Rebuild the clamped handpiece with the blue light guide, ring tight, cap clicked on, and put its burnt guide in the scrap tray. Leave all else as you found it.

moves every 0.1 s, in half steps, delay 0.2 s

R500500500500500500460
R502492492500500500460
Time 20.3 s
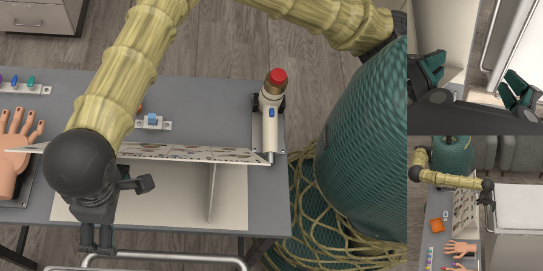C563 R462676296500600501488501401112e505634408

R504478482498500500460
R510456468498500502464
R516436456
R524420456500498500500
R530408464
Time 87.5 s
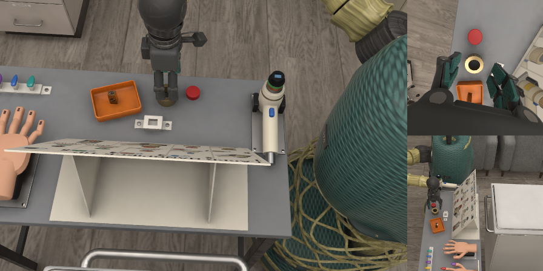C563 R483696381501600500495500400066e528654492

hold
hold
R500500500
R500504500
R500518500
R500532500
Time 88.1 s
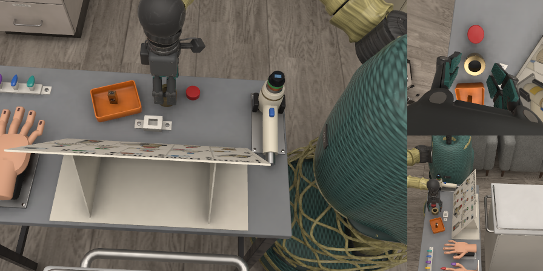C563 R483698381500600500495500400066e528655493

R500534500
R500528500
R502518498
R500510498
R500504500
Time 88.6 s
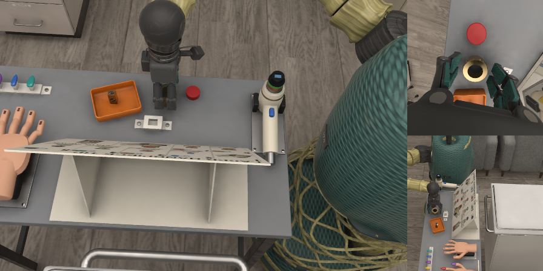C563 R483706381500600500495500400066e527658494

hold
R500498500500500500472
hold
R500500498
hold
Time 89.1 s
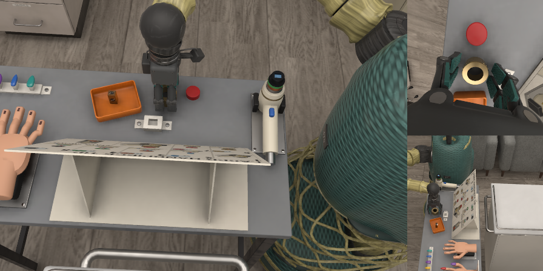C563 R483707381500600500495500400063e527658494

hold
hold
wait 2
R500484500500498500500e498500496
R504464500500494500500
R518440498500484500500
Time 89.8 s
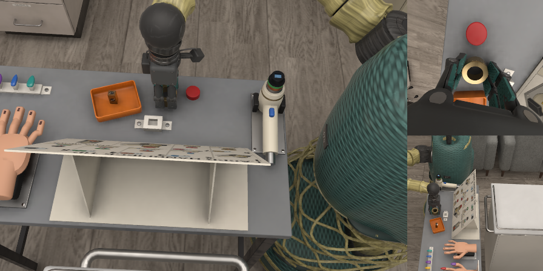C563 R483705381500600500496500400047e527658493

R534424496502476500500
R554424494502470500500
R570430492500468500500e514474502
R582436492500466500500
R588446490500466498500
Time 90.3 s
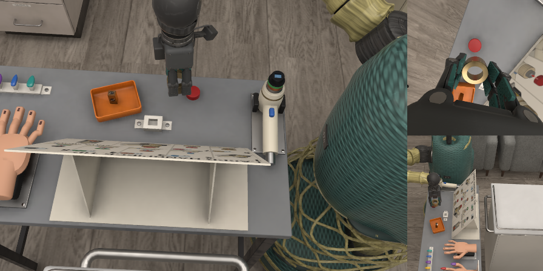C563 R494687380499600500519500402047e530650494

R592452490502466498500
R594458490502466498500
R596460490500466498500e508482498
R598462488500466498500
R596466490500466498500
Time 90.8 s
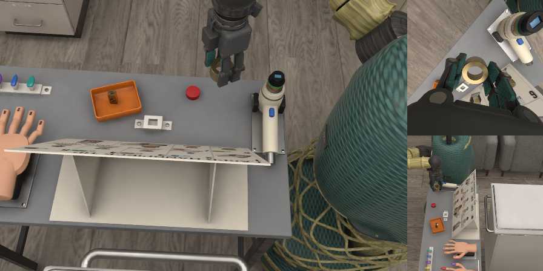C563 R520673377499600500549501413047e535643494

R596470490500468498500
R586482490500472498500
R570498492502476496500
R540512496500484496500
R514520498500494498500
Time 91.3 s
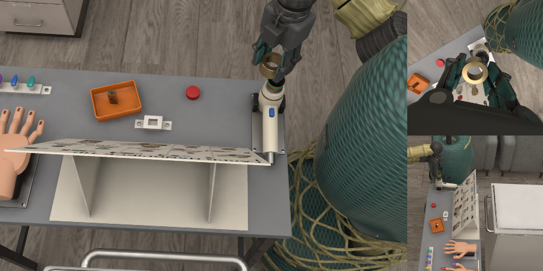C563 R544668375499600500573501431047e536637492

R500516500
hold
R500500498
hold
hold
R500504498
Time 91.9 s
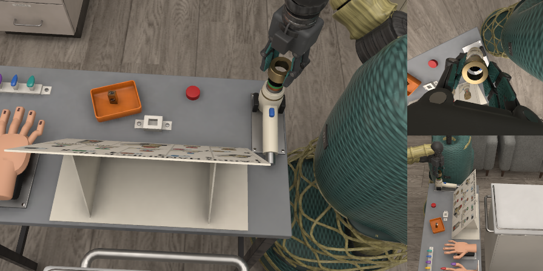C563 R545670375500600500573500432047e536638492

R500508500
R500510500
R500510500
R500510498
R500510498
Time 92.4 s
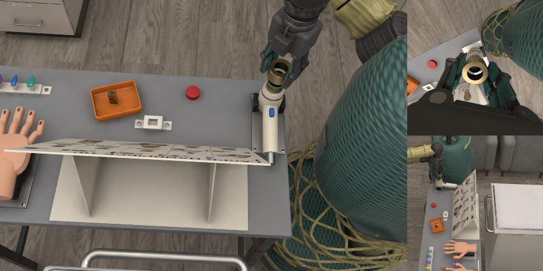C563 R545673375500600500573500432047e535639493

R500510500
R502510500
R502508500
R500508498
R500510498
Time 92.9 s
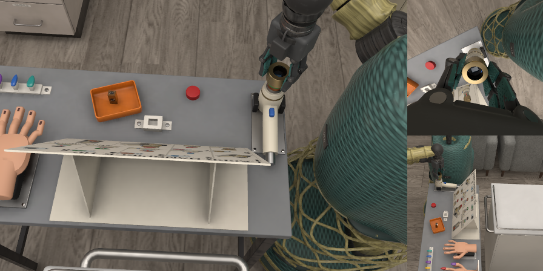C563 R545676375500600500573500432047e535641493

R500510500
R500508500
R500508500
R500510498
R500510498
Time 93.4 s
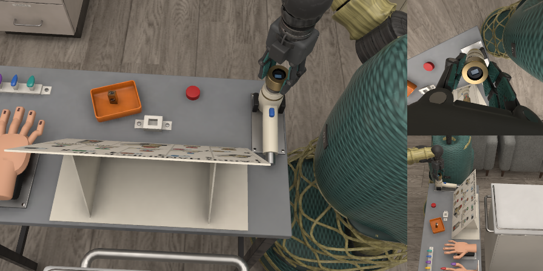C563 R545678375500600500573500432047e534642493

R500510500
R500508500
R500504500
R502502500
hold
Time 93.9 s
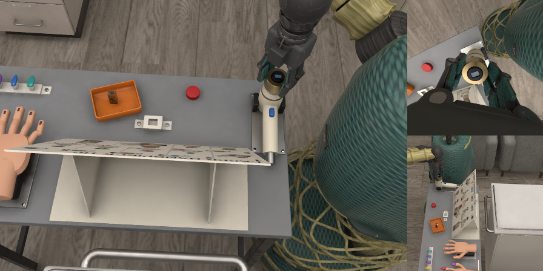C563 R545680375500600500573500432047e534643493

hold
R502502500500516500500e502498500
R502502500500536500500
R502502500500564500500
R502502500500590500500
R502502500500604498500
R502502500500606498500
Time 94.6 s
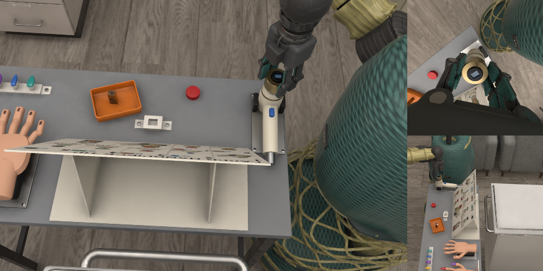C563 R545680375500600500544500410047e539636495

R500502500500606500500e544452504
R500502500500606500500
R500502500500604500500
R500502502500604500500
R500502502500606500500
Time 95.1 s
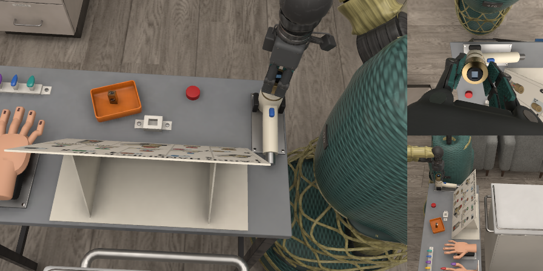C563 R545681374500600500448500414047e552622495

R502502502500606500500
R502500502500604500500
R502500502500604498500
R502500502500606498500e550450484
R502500502502604498500
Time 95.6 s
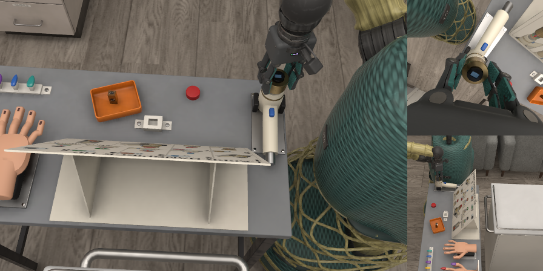C563 R545681374500600500400500497047e567608493

R502502502502606498500
R502500500502606498500
R502500500500604500500
R502500500500606500500
R502500500500606498500
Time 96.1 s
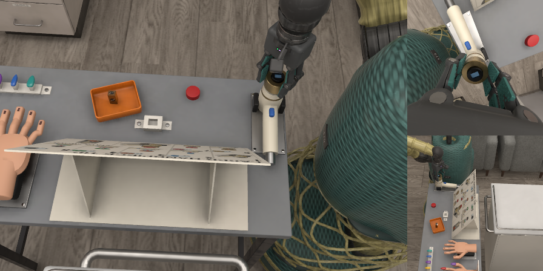C563 R544681375500600500444500583047e582593486

R502500500500604498500
R502500500502606498500
R502500500502604498500e566456446
R502500500500602500500e540476468
R502500500502596500500e514490486
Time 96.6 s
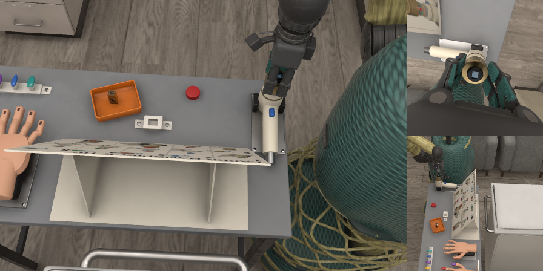C563 R544681375500600500539500592047e601580473

R502500500500564498500e502496496
hold
hold
R502500500500500500500
hold
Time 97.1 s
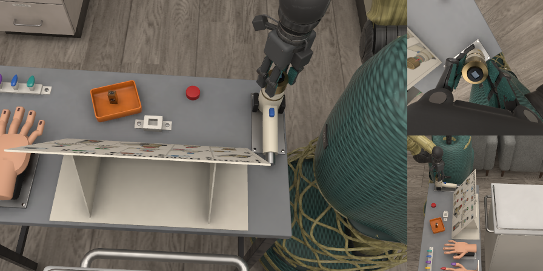C563 R544681375500600500583500556047e603578471

R502500500502500500513
R500500500502498500500e490506508
R500498498500496500500e478516520
R498500500500484500500e460528534
R500500500500470500500e442540546
R500500500500456500500e430550552
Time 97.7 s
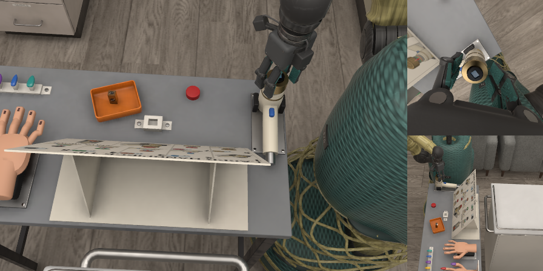C563 R545681375500600500580500560060e598581475

R498500500500444500500
R500500500500440500500
R502500498500430500500
R500500500500412500500
R498502500500400500500e434556530
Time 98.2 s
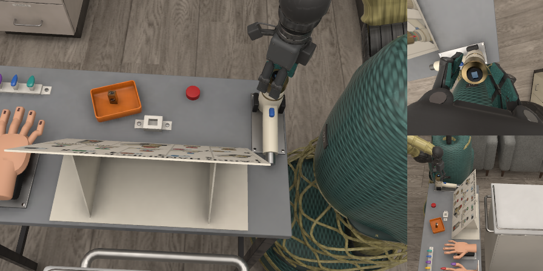C563 R545681375499600500544500590060e583593486

R500502498500398500500
R502500498500398500500
R502500500500398500500
R500500500502398500500e442554516
R500502498502396500500
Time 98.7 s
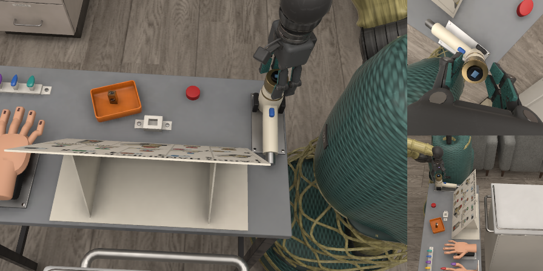C563 R545681375500600500453500588060e567607493

R498502498500400500500
R500500500500408500500e468532508
R502500500500410500500
R502500498500406500500
R500502498502400500500
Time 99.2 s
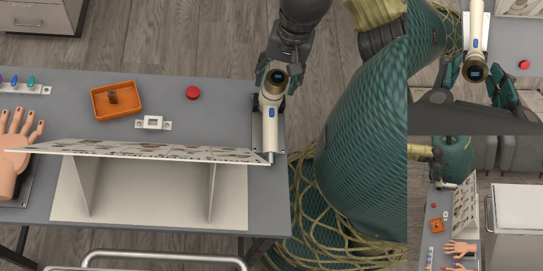C563 R545681375500600500401500513060e555619495

R500500500502398500500
R500500498500398500500e452554498
R500500498500398500500
R500502500502396500500
R500502498502396500500e452554490
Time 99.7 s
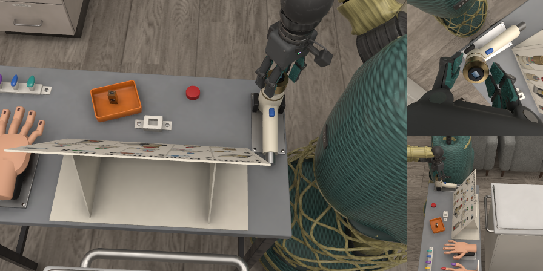C563 R545681375500600500432500427060e543632495

R500500498500398500500
R500500500500398500500
R502502500502398500500e452558482
R500502498502398500500
R498502498500406500478
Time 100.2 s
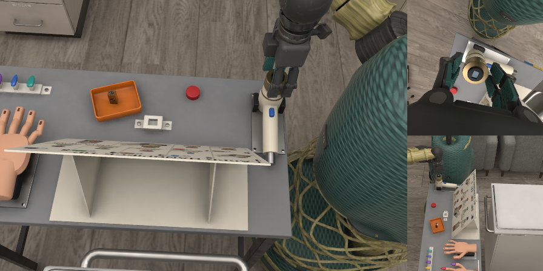C563 R545681375500600500524500403060e531647492

R500500500500440500500
Re506490502
R502500500502512500500e526460512
R502500500500536500500
R502500500500568500500
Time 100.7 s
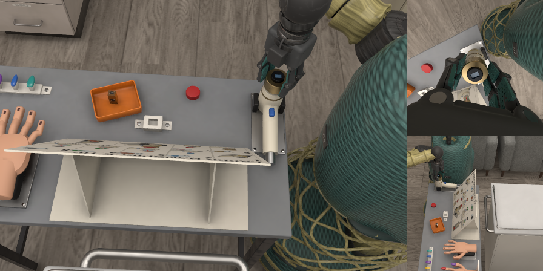C563 R545681375500600500572500430048e528651491

R502500500500594500500
R500500500500606498500
R500500500500606498500
R500500500500606500500
R500500500500606500500e546448508
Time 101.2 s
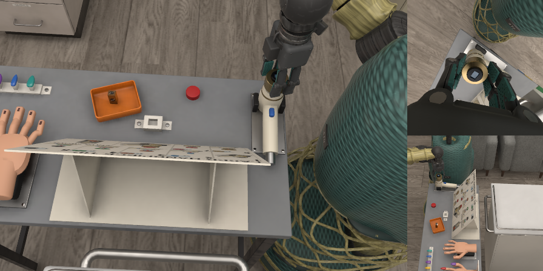C563 R545681374500600500505500400048e539636495

R500500502500606500500
R500500502500606500500
R500500502500604500500
R500500502500602500500e546452498
R500500502500598500500e532466498
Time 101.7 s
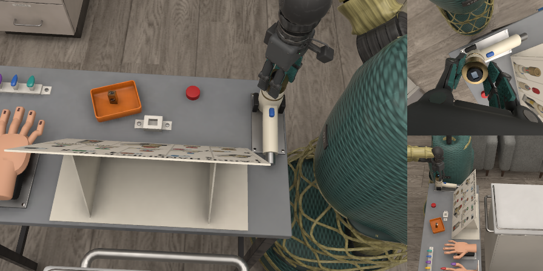C563 R545681374500600500419500442048e552622495

R502500502500592500500
R502500502500594498500e538462494
R502500502502600498500
R502500502502604498500
R502500502500606500500
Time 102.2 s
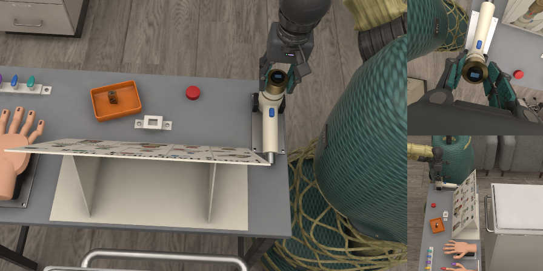C563 R544681374500600499404500528048e562611494

R502498500500608500500e556450482
R502498500500604498500
R500498500500604498500
R500498500500606498500
R500498500500606500500
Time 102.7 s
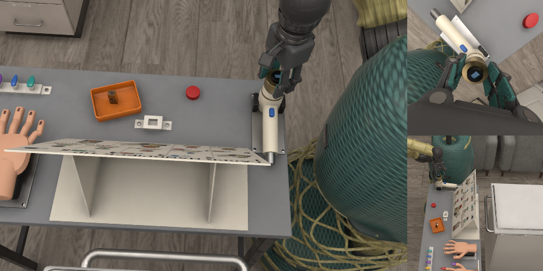C563 R544681375500600500471500596047e577598488

R500498500500604500500
R500498500500602500500
R500498500500602500500
R500498500502572500500
R500498500502530500500
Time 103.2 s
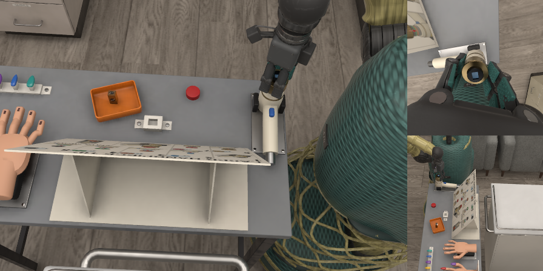C563 R544681375500600499565500576047e596583477

hold
hold
R500500500500500500500
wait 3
R500500500500498500513e490508508
R500498500500494500500e478516518
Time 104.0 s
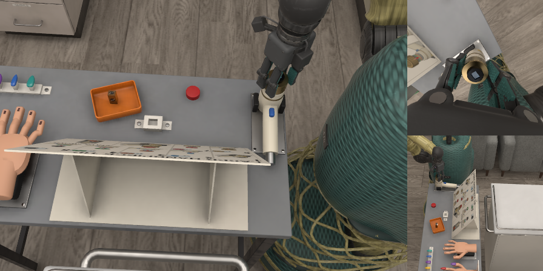C563 R544681375500600500581500559047e599580474

R500498500500482500500e466524528
R500500500500466500500e470522522
R500502500500438500500
R500500498500410500500
R500500500500398500500
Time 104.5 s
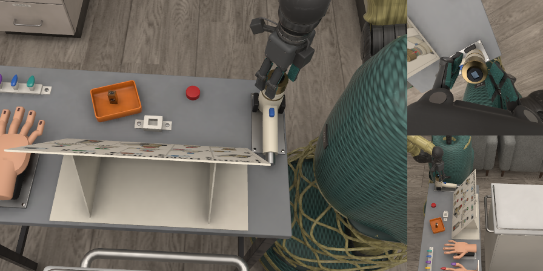C563 R545681375500600500567500574060e591586480

R500500500500398500500
R500500498500400502500
R500500500500398500500
R500502500500398500500
R500502500500400500500
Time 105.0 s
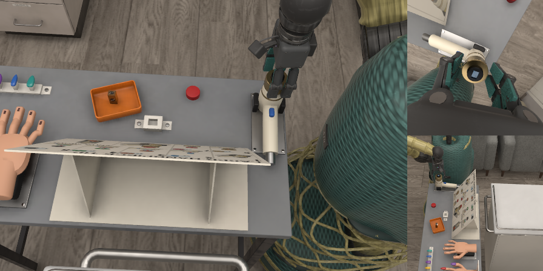C563 R545681375500600500477500597060e574600490

R500500498500400500500e442554518
R500500498500398500500
R500502500500398500500
R502500500502398500500
R502500498502398500500e446552506
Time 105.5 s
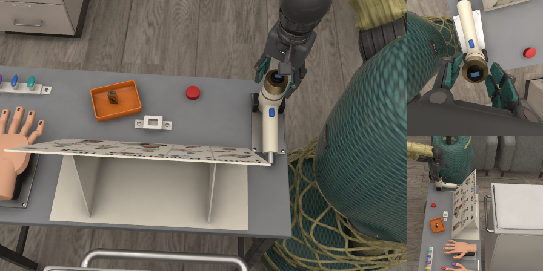C563 R545681375500600500406500535060e559615495

R500500498500400500500
R500502500500398500500
R500502500500398500500
R500500498502396500500e450552496
R500500498502398500500
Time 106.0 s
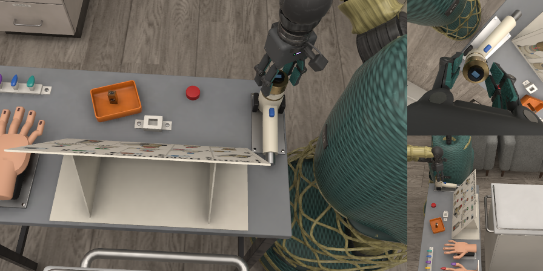C563 R545681375500600500419500442060e546629496

R500502498500398500500
R500502500500398500500e454558490
R500500500502398500500
R500500498502398500500
R502500498500398500500e456558482
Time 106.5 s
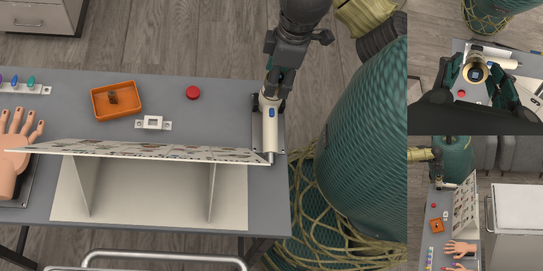C563 R545681375500600500504500400060e534643493

R500502500500406500477
R498502500502438500500e478526488
R502500498502476500500e502492500
R502500500500508500500e526466512
R502500500500534500500e532456514
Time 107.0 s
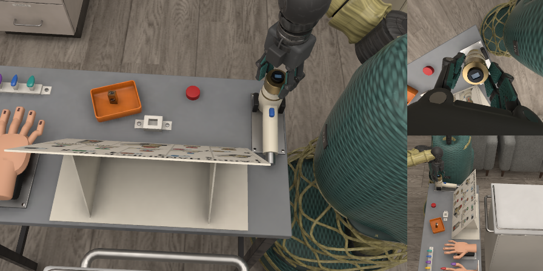C563 R545681375500600500573500431048e527653491

R502500500500566500500
R502500500500592500500
R502500500500600500500
R502500500500602498500e542450510
R502500500500604498500
